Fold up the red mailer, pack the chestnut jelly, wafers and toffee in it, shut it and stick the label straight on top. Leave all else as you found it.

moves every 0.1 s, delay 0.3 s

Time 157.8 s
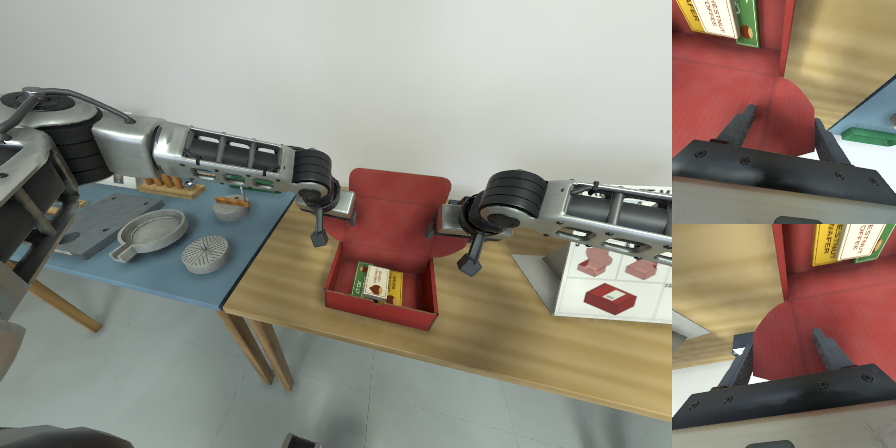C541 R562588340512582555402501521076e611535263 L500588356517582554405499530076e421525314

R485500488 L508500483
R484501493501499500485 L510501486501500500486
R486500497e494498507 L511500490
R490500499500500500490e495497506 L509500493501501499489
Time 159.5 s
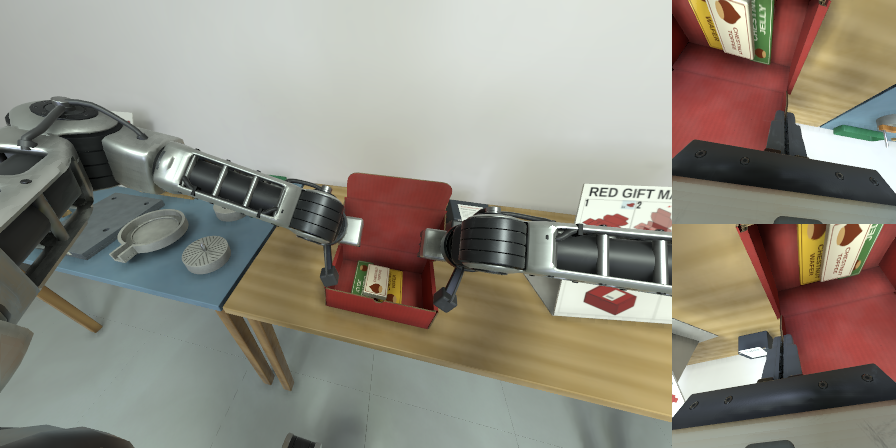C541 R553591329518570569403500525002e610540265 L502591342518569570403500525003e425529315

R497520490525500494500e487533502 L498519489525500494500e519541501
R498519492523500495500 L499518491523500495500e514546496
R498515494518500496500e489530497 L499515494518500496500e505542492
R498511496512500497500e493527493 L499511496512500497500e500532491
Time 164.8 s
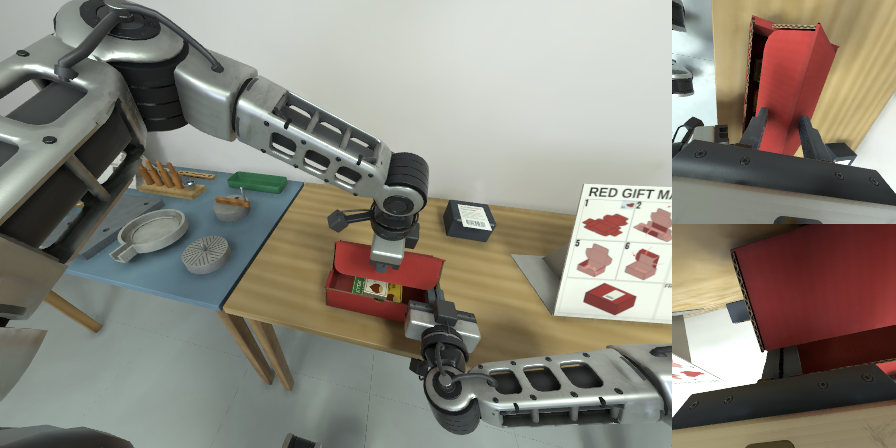C541 R552604321525515596403500525002e603565264 L524590327509592538523461589030e454507313

hold
hold
R500498500500500500518
hold
hold
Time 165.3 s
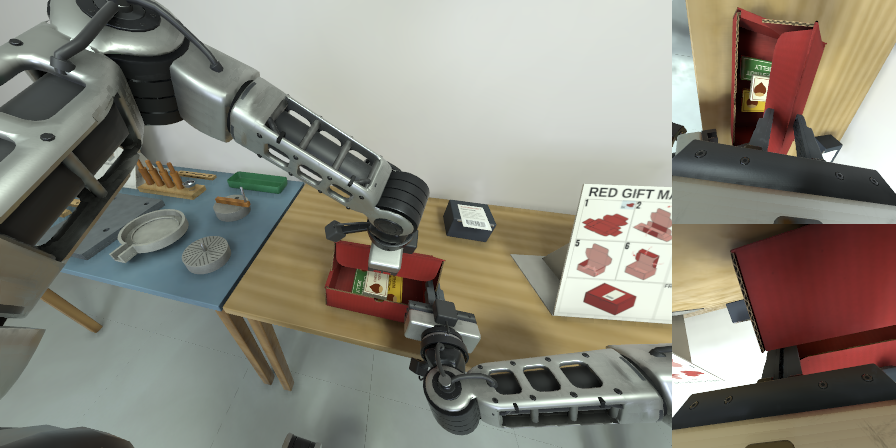C541 R552604321525515596403500525002e603564264 L524590327511590543523456587029e454507313

R500503500500500500500
R499501494e501506495
R495498478e503515486
R496496466e507520477 L498505502502499500500
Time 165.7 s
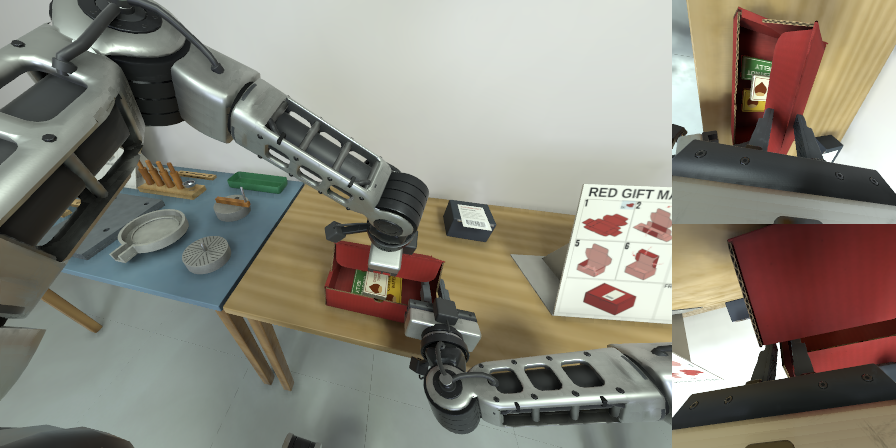C541 R551603321525515596403499525020e603564264 L524590327511590543523456587030e454507313

R507496464e515516468 L496508504506499499500
R522496473499500500500e524503463 L495512504510499497500
R536498491495500501500e532481465 L495514500513499497500
R544499507489498503500e537461466 L496517495516499496500
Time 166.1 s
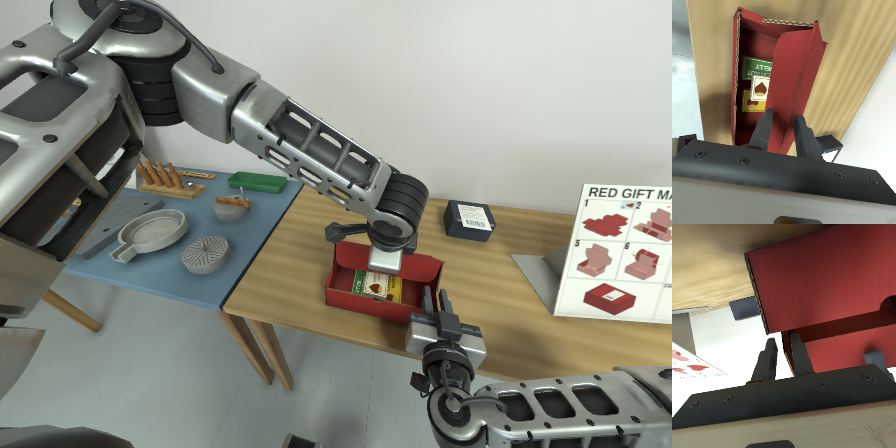C541 R550602311525515596403499525020e606571254 L523591328511589545522454586029e455507313

R544497514481495508500e538445461 L496520493519500495500
R537494513477493512500 L497519493517500496500
R526492509478492512500 L499510496509500497500
R517493506480491512500
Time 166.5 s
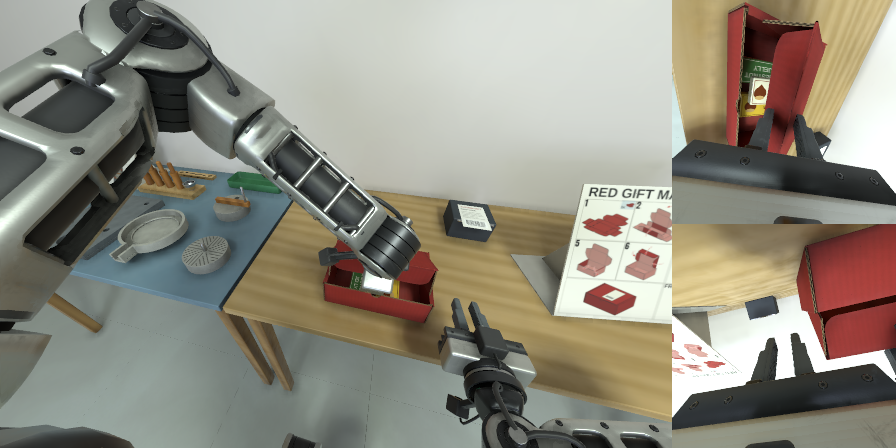C541 R564601308523524594403500524020e617562243 L522596327515578561519438576029e459509313

R514493504481491512500 L500501500500500500500
R514493504483493511500
R513493504484493510500
R512494503485493509500
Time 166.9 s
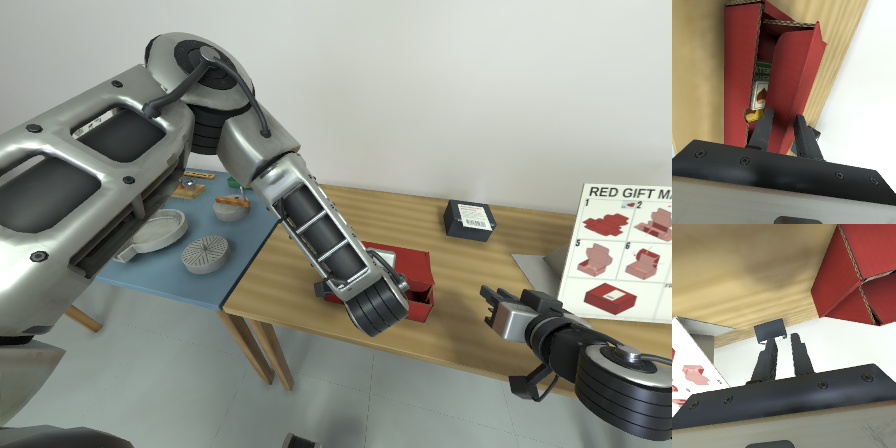C541 R577598312506556583402489515020e627542225 L521600325518567572516426565030e466515313

R512493503485494509500
R512493502485494509500
R510493502486493508500
R505496501492495505500 L500500500
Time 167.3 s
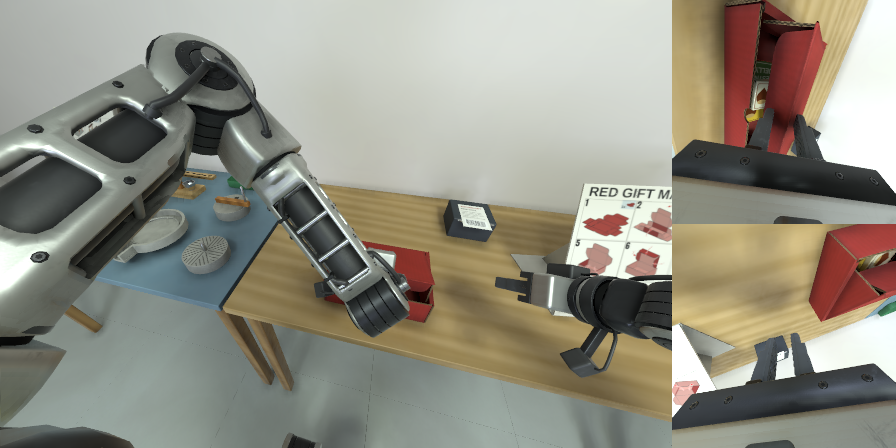C541 R583595314488573567403477508020e628535219 L521600325518567572516426565029e466515313

R500499500497498502500
hold
hold
hold
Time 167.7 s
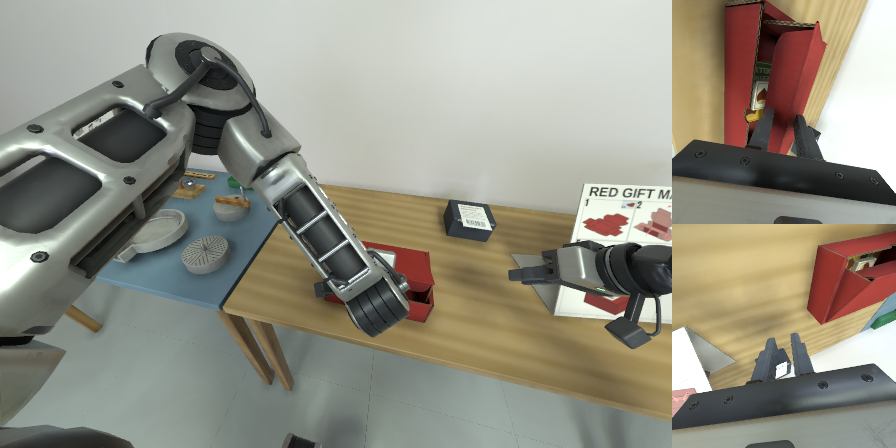C541 R587592315474582552406467505020e628533220 L521600325518567572517426565030e466515313

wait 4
L499505498494500501500
L498509496487501503500e491496501
R499501500 L498509496479500506500
L498506495473500507500
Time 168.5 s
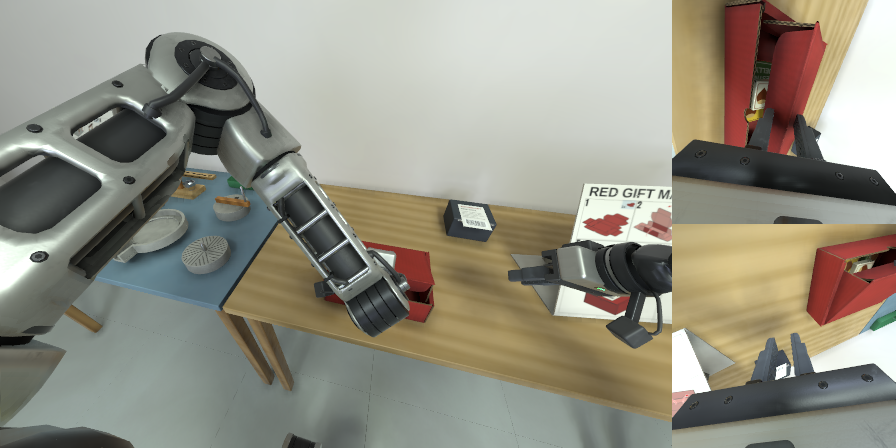C541 R587592314474582551406467505020e628533221 L521600325518567572517426565030e466515313

L497507490474500506500
R500500500 L496510485480500504532
L497513487487500503500
L499513494493500502500
